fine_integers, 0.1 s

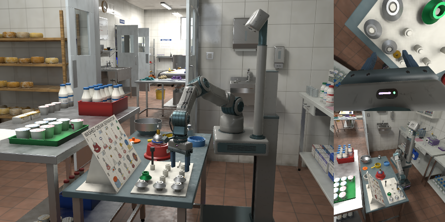R 336 616 91, 0 0 -100, 79 -62 0, 74. Base. Camera 230 2030 609, 11 -98 -18, -99 -12 0
33553,61629,9096,28234,13688,-38,7401,0,0,0

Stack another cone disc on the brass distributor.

33577,61678,8792,28259,13709,12,7401,0,0,-2
